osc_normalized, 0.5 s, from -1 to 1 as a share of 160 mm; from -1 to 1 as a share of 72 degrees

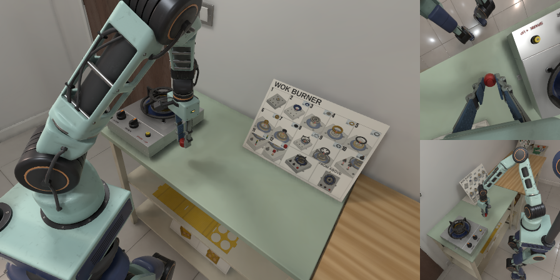R 413 -116 118, 1 -1 -100, 50 87 0, 30. Base. Camera -206 -373 739, 71 18 -68, 32 -95 7

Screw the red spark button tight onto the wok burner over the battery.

[0.051, 0.692, 0.091, 0.002, 0.004, 0.509, 1.00, 0.000, 0.000, 0.000]
